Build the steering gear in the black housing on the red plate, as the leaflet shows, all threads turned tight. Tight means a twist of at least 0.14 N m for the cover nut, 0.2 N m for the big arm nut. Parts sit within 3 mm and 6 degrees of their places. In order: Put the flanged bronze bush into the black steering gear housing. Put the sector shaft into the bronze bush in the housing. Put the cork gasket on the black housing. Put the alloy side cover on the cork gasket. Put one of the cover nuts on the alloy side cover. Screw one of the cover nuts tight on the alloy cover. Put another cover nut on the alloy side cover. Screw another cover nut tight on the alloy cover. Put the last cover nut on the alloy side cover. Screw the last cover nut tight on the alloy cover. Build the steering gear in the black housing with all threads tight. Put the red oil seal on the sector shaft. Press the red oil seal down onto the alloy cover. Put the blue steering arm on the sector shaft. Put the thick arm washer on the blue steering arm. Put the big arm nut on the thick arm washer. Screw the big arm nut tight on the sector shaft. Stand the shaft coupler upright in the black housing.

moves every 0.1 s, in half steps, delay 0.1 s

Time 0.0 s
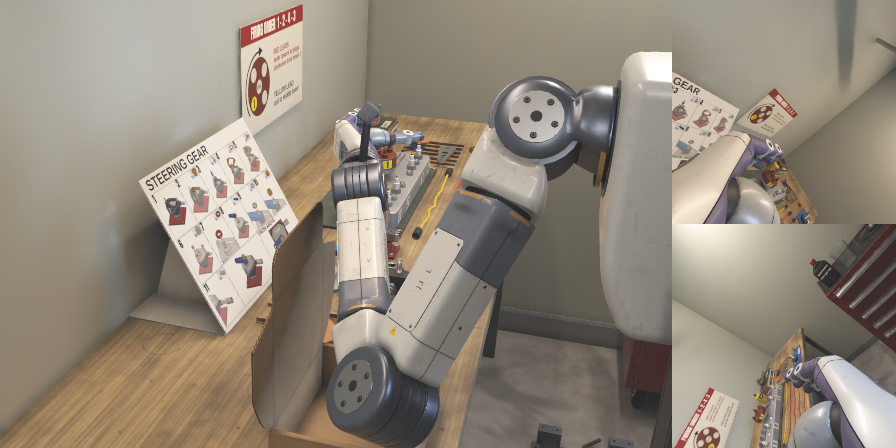C522 R663579558414500551550515585096t515488623i521606624m504606625r487607622l472604602e723616446 L522586560565497576575509435096t515512623i521394624m504394625r487393622l472396602e514627434

hold
R500494500 L500494500
R500482500e500482500 L500482500e500482500
R500466500e500464500 L500466500e500464500
R500452500e500454500 L500452500e500454500
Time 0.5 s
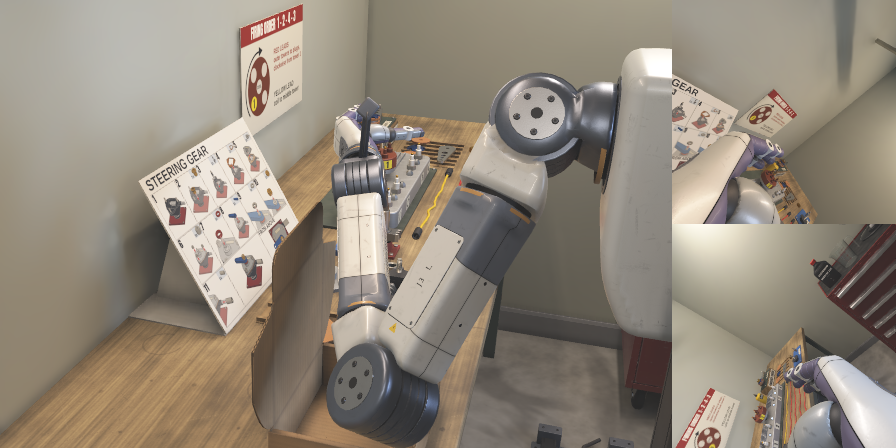C522 R663575558414500551550515585096t515488623i521606624m504606625r487607622l472604602e723613447 L522582560565497576575509435096t515512623i521394624m504394625r487393622l472396602e514623434

R500444500e501452506 L500444500e501456506
R500444500e502452504 L500444500e499456504
R500454500e502454501 L500454500e500456500
R500460500e500458497 L500460500e500456497
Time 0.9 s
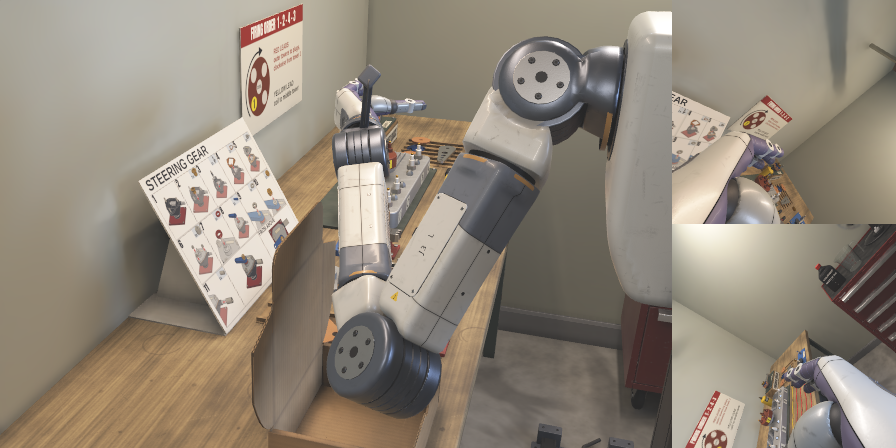C522 R663565558414500551550515585096t515488623i521606624m504606625r487607622l472604602e723603447 L522571560565497576575509435096t515512623i521394624m504394625r487393622l472396602e514614435

R500458500e498458499 L500458500e501456498
R500460500e500458497 L500462500e501454496
R500472500e497462493 L500472500e500456493
Re499478494
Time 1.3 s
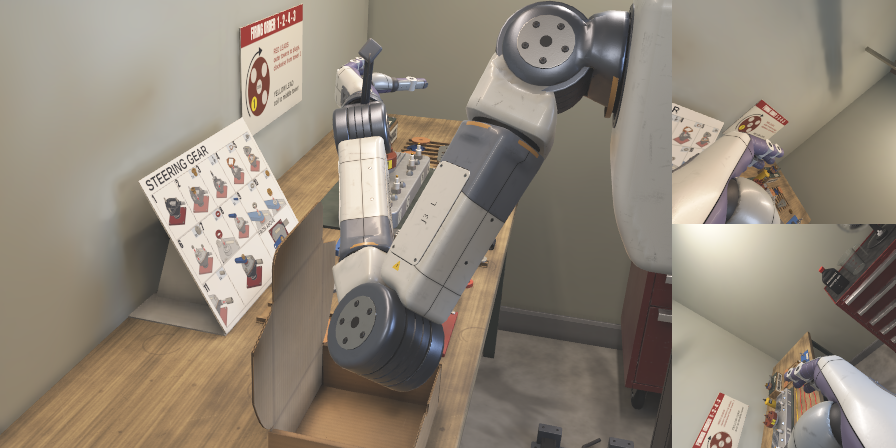C522 R663557558414500551550515585096t515488623i521606624m504606625r487607622l472604602e723594447 L522563560565497576575509435096t515512623i521394624m504394625r487393622l472396602e514605434

hold
R500500500
hold
hold
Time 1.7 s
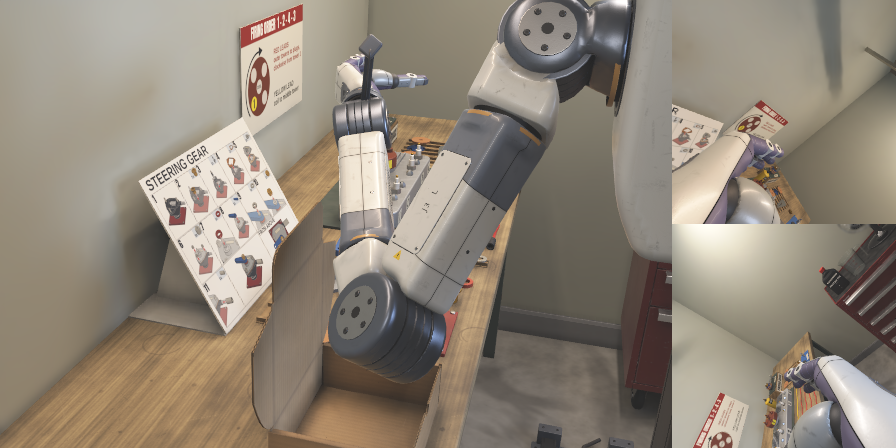C522 R663557558414500551550515585096t515488623i521606624m504606625r487607622l472604602e723594446 L522563560565497576575509435096t515512623i521394624m504394625r487393622l472396602e514604434

hold
B500500502
B500500508
B501500516
B502500524
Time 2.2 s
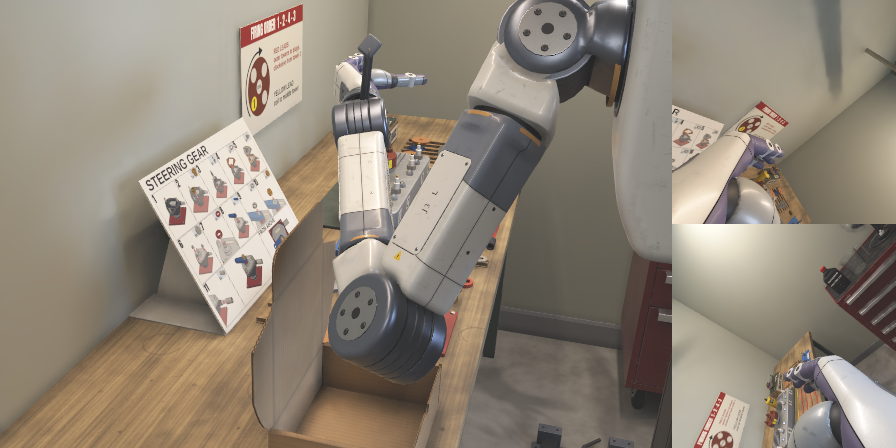C522 R661557558413500549549515586096t515488623i521606624m504606625r487607622l472604602e723594449 L520563558564497577576509436096t515512623i521394624m504394625r487393622l472396602e514604432

B502500531
B502500538
B503500545
B504499552
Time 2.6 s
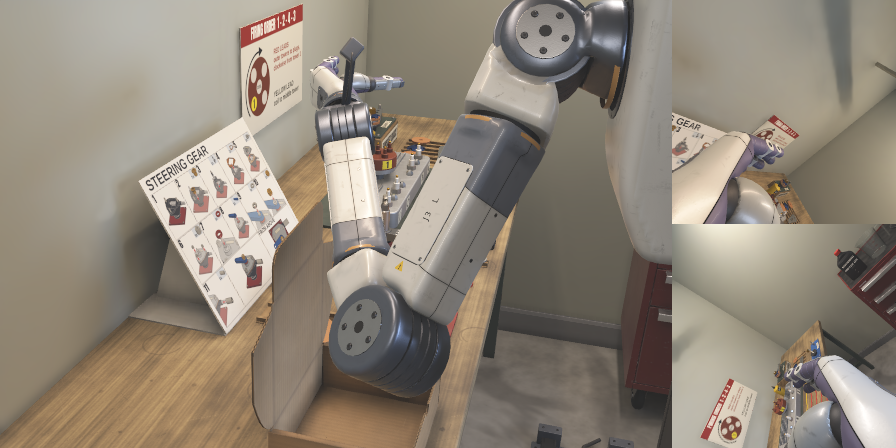C522 R648557565408500540540515591096t515488623i521606624m504606625r487607622l472604602e720594463 L508563550556497583583509444096t515512623i521394624m504394625r487393622l472396602e515604423

B504499558
B504500563
B504499568
B505498572
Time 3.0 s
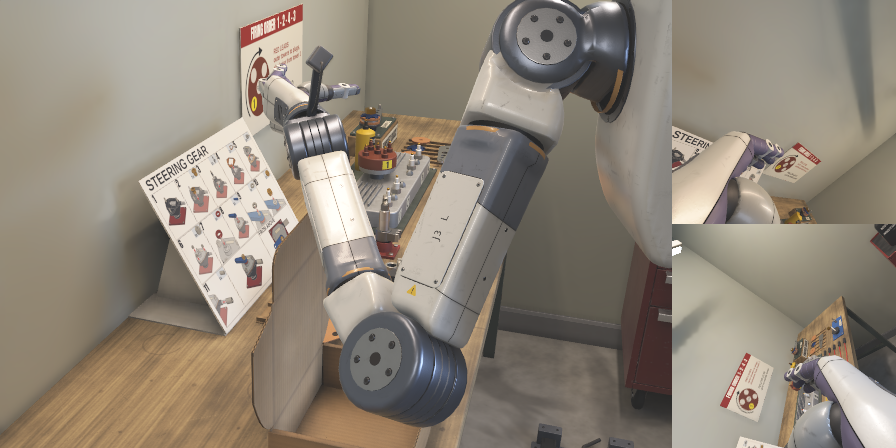C522 R624557572403500523523515596096t515488623i521606624m504606625r487607622l472604602e712594487 L488563532540497591591509460096t515512623i521394624m504394625r487393622l472396602e519604407

B506498576
B506498579
B505498580
B505497582
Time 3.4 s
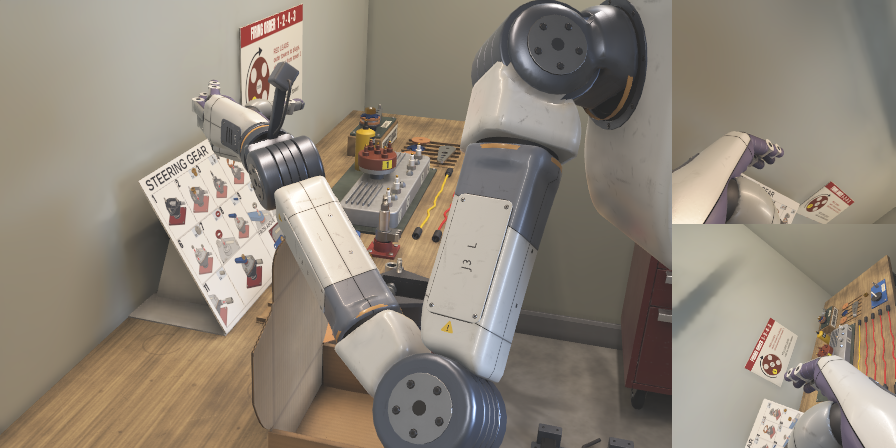C522 R591557575400500500500515599096t515488623i521606624m504606625r487607622l472604602e697594513 L469563505518497598598509482096t515512623i521394624m504394625r487393622l472396602e528604390

B505497583
B505497583
B505496582
B504495581
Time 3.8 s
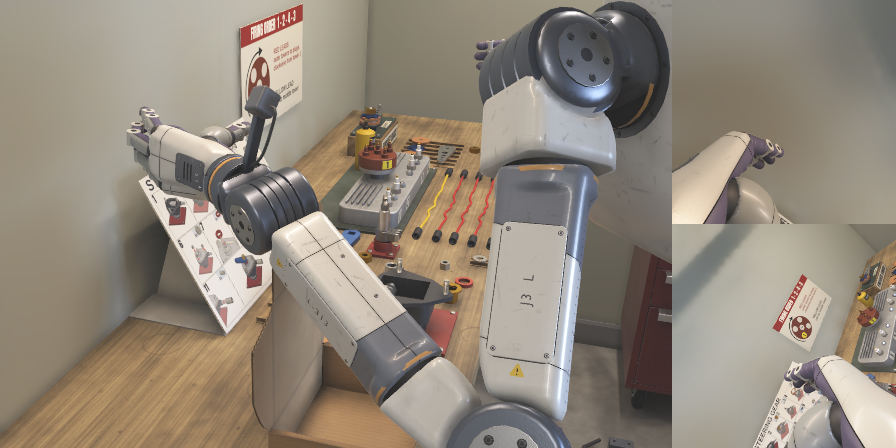C522 R557557569403500475475515596096t515488623i521606624m504606625r487607622l472604602e676594536 L456563471493497600599509507096t515512623i521394624m504394625r487393622l472396602e542604375

B504496578
B504496576
B503496572
B502496567
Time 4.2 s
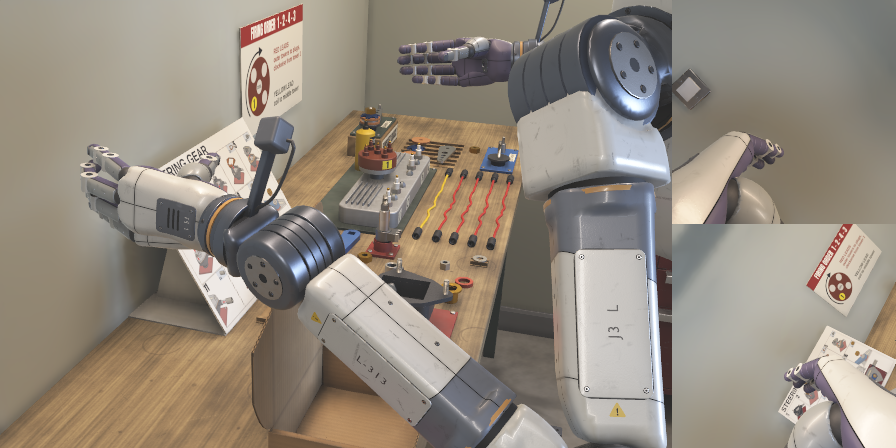C522 R529557557412500453453515587096t515488623i521606624m504606625r487607622l472604602e652594551 L453563438470497595595509530096t515512623i521394624m504394625r487393622l472396602e559604364

B502496562
B502497557
B501497550
B501498543
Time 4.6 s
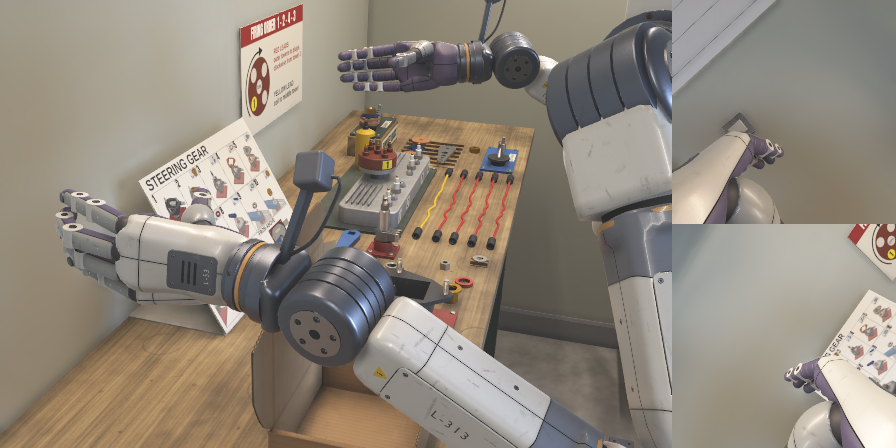C522 R509557542422500438438515577096t515488623i521606624m504606625r487607622l472604602e633594559 L457563411453497588588509547096t515512623i521394624m504394625r487393622l472396602e573604359

B501498536
B500498529
B501499521
B501499513
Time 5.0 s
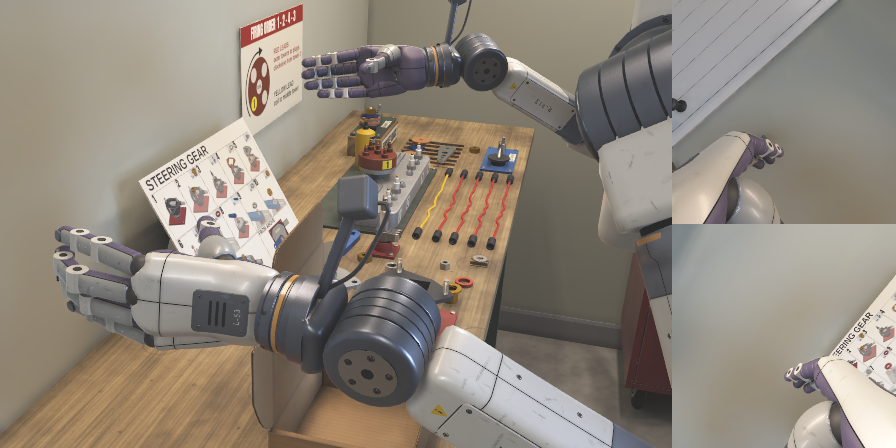C522 R500557533429500430431515571096t515488623i521606624m504606625r487607622l472604602e622594562 L461563397444497583583509556096t515512623i521394624m504394625r487393622l472396602e581604357

B500499506
hold
hold
hold
